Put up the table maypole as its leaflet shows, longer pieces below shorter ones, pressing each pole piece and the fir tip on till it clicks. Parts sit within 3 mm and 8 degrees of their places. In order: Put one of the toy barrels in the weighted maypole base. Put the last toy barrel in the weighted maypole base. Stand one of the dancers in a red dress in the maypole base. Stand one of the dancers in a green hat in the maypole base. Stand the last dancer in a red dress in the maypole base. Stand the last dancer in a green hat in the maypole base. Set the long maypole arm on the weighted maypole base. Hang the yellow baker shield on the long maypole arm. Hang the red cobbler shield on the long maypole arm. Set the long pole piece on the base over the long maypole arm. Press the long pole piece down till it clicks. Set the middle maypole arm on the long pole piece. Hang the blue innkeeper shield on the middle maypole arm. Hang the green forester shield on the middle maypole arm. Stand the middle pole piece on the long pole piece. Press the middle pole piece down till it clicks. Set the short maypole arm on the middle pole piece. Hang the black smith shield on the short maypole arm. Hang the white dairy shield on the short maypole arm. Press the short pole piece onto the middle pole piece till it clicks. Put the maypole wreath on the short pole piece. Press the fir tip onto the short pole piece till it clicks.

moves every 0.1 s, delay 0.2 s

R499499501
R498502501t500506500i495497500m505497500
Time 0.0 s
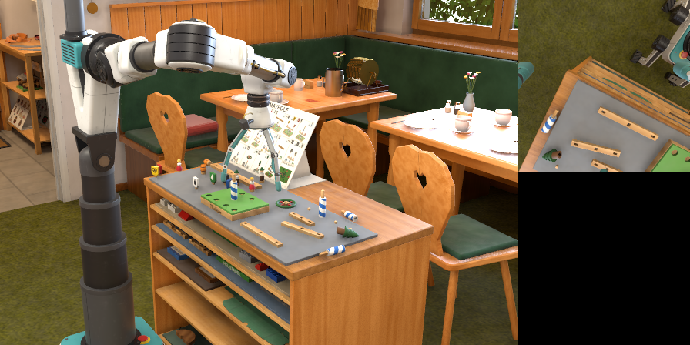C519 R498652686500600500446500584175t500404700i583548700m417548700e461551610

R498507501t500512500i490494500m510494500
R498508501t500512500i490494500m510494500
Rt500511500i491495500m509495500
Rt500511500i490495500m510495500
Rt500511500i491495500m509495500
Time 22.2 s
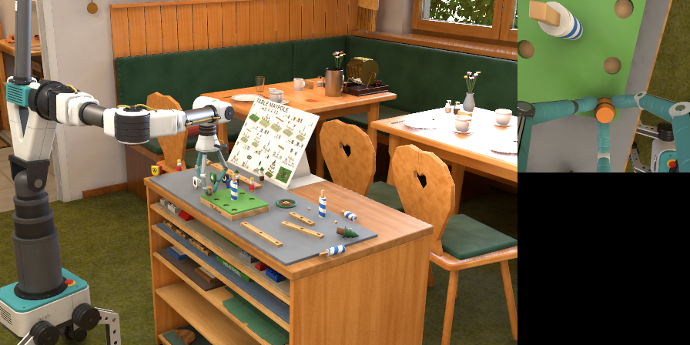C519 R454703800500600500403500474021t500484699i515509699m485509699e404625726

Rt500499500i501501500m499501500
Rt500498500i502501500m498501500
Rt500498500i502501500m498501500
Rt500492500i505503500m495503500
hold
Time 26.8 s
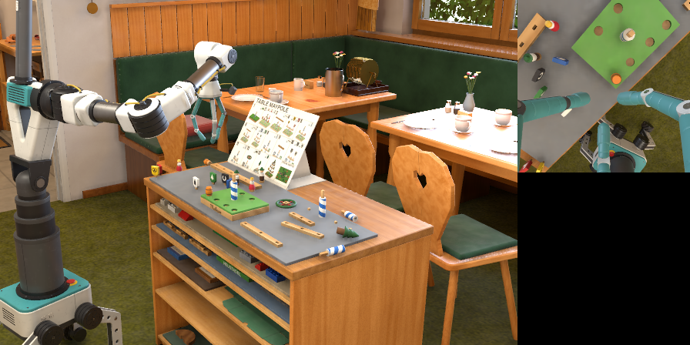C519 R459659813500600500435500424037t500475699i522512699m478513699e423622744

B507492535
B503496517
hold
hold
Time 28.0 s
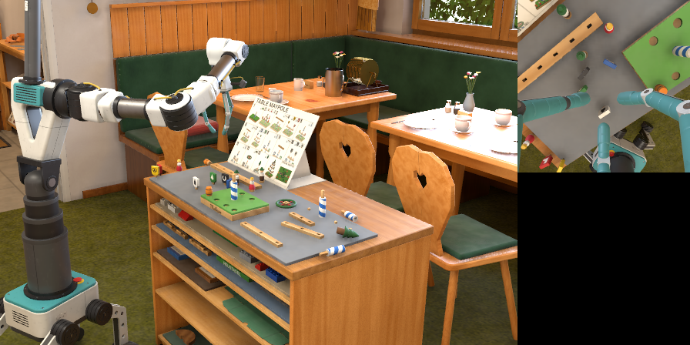C519 R464659834500600500446500416037t500475699i522512699m478513699e434622758

R497495505499503499500
R497495506499503499500
R496496506499503499500
R496496506499503499500
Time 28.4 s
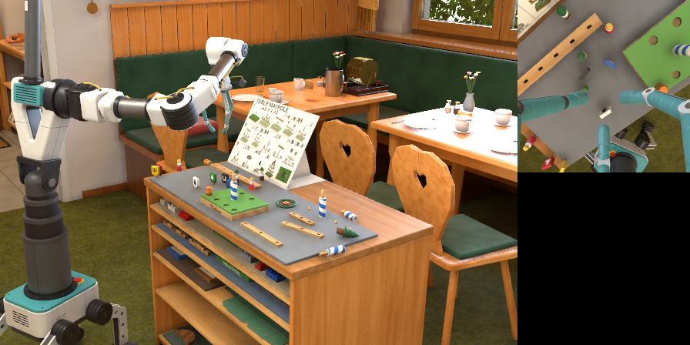C519 R463658836500600499443499418041t500473699i524513699m477514699e435622760

R496496506499504499500
R496495507499504499500e504497507
R493497521496512496500
R487500539493521493500
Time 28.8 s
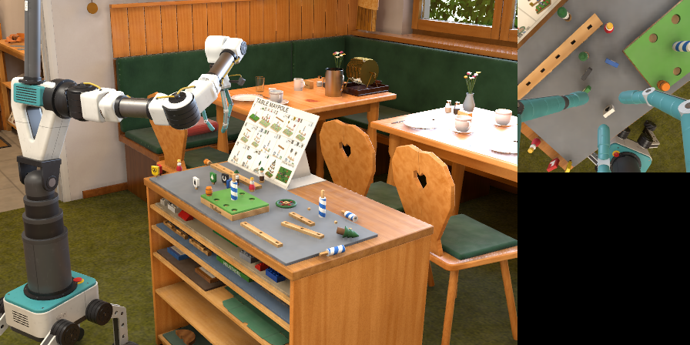C519 R463657838501600498440499420041t500473699i524514699m477514699e436621762

R482505559491531489500
R479509570490536487500
R477514574490539484500
R476519575491540482500
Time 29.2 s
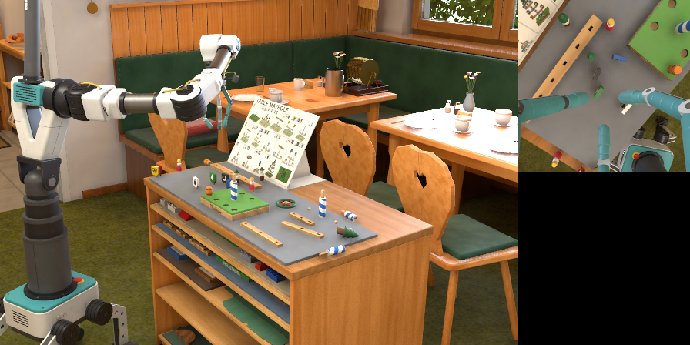C519 R459659853509599487420499440041t500473699i524514699m477514699e442616779

R476523575492540480500
R477526574494540478500
R477529573495539476500
R478532572497538475500
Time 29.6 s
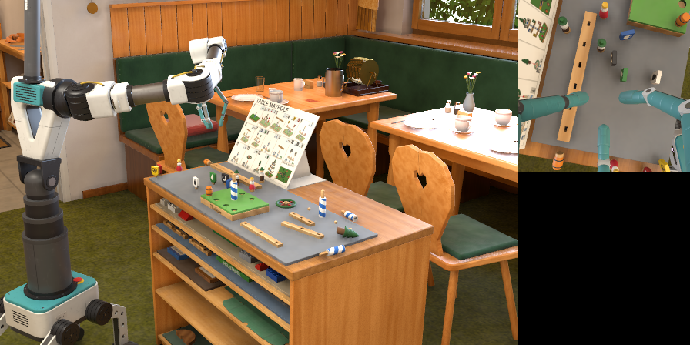C519 R452665876519594471403514481041t500473699i524514699m477514699e444610810

R478536570498537473500e465471598
R479540567499536472500e454472600
R482544564500535469500e447489600
R484549560501534467500
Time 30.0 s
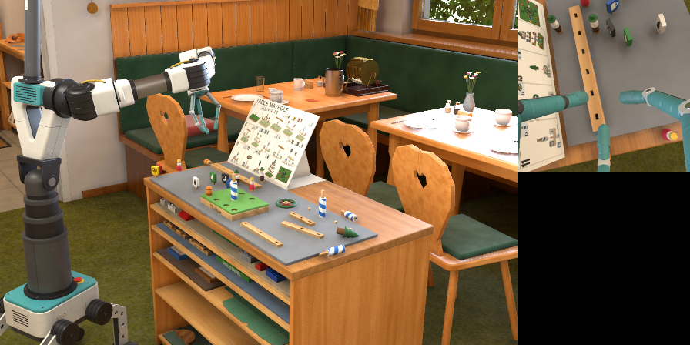C519 R446677898529585456410541519041t500473699i524514699m477514699e435604843

R486556549502531468500
R489558537503527470500
R493552522503521475500
R496542510502515482500
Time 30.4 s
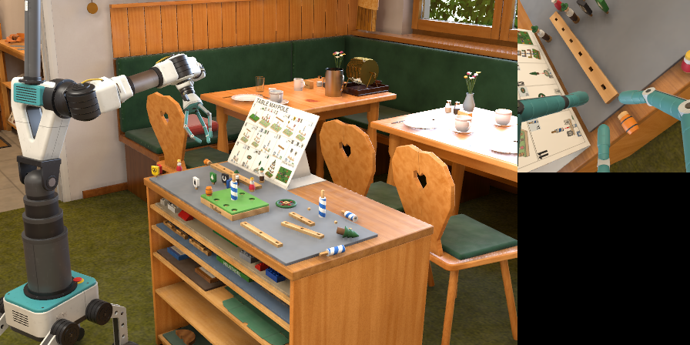C519 R442694915539572443443567547041t500473699i524514699m477514699e418613871

R498526503502509489500
R499513500
hold
hold
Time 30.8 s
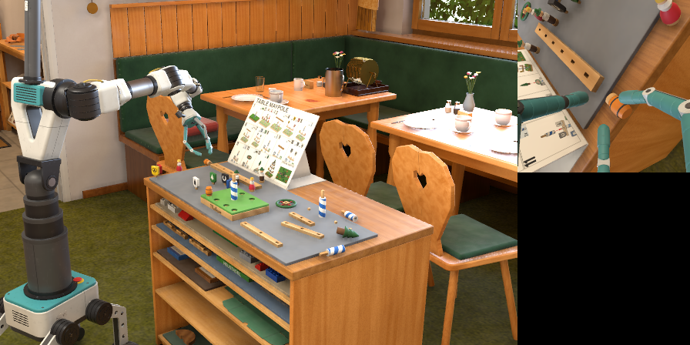C519 R442704918542567439461574555041t500473699i524514699m477514699e411622878

hold
R500508496
R500517493
R501524492
R502523493
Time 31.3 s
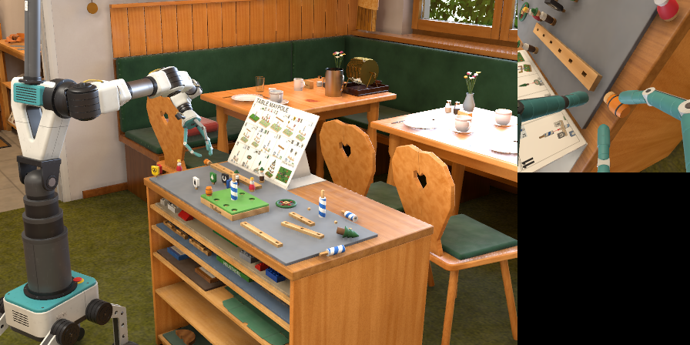C519 R442706917542567439462574555041t500473699i524514699m477514699e411624878

R501515495
hold
R499501499
hold
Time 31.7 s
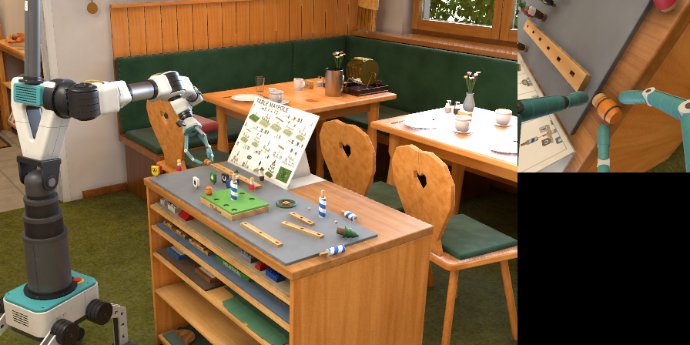C519 R443713915542567439462574555041t500473699i524513699m477513699e412627878

hold
Ri500501500
Rt500502500i498500500m502500500
Rt500508500i493497500m507497500
R499500499t500501500i498500500m502500500
Rt500505498i493496498m507496498
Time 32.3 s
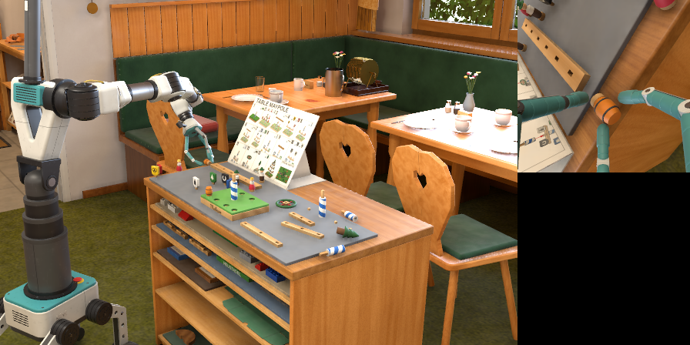C519 R443713915542567439462574555035t500476699i521512699m479512699e412627878

Rt500508498i489494497m511494497
hold
Rt500506499
Rm507496498
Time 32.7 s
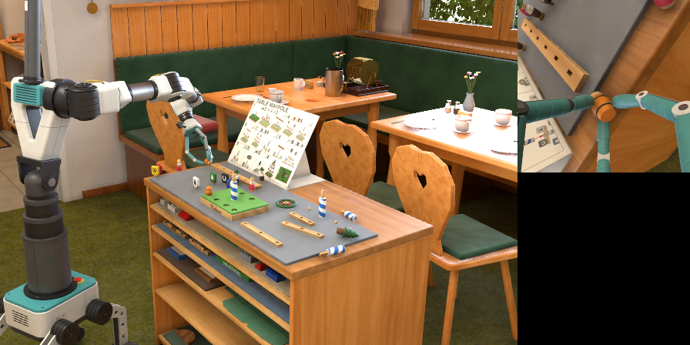C519 R443714915542567439462574555022t500481698i515508698m485508698e412627878

Ri493496498
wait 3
R498500500
hold
hold
R499500499
hold
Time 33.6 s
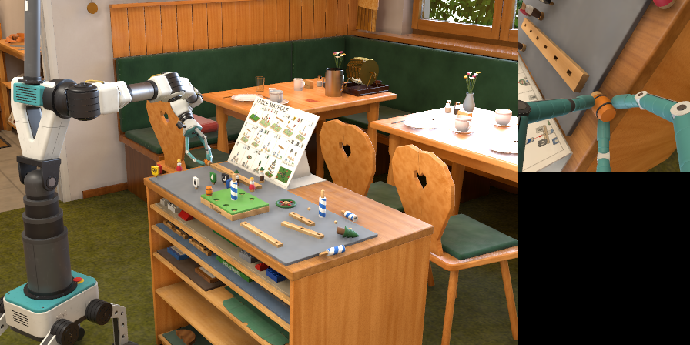C519 R443714916542567439462574555022t500482698i515508698m485508698e411628878

hold
R499491499
R499483498502500501500
R500476492508500505500
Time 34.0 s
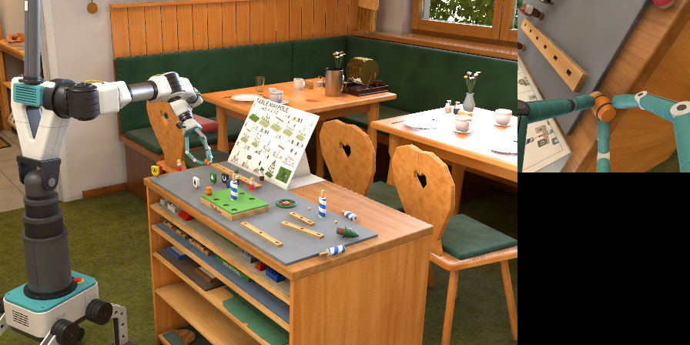C519 R443714915542567439462574555022t500482698i515508698m485508698e412627878

R501475484515500510500m507497498
R503476474522500515500t500505499i493497498m507497498
R504478468525500518500
R503481464527500519500t500503500i496499499m504498499
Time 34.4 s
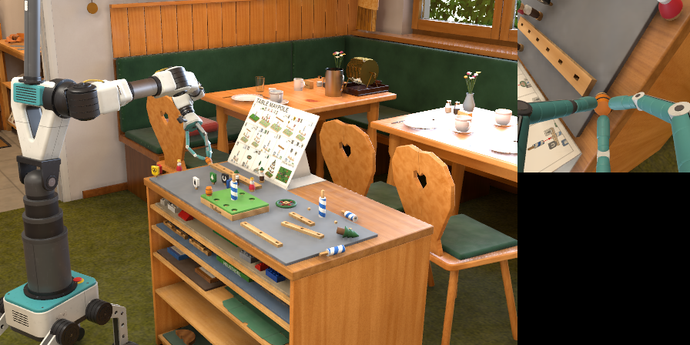C519 R443707912536578449456563564014t500485697i511506697m488506697e423618866

R503484462527501520500i498499500m503498500
R503485462528501520500t500502500i498499500m502499500
R503486462527501520500t500495502i507503503m493504503e529505394
R503488462527500519500
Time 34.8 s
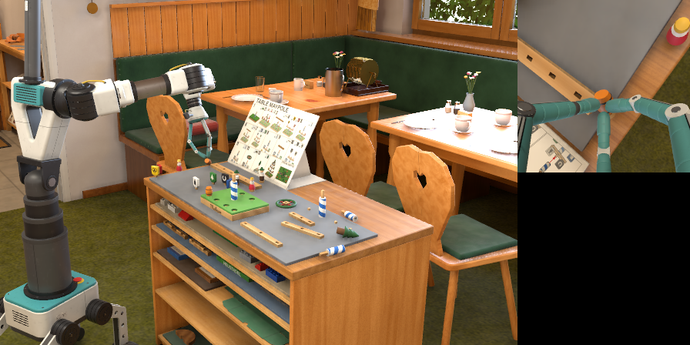C519 R444704902517595476445530578005t500489697i507505697m493504697e441613833

R502491467523500516500
R500494479515500511500
R499497490
hold
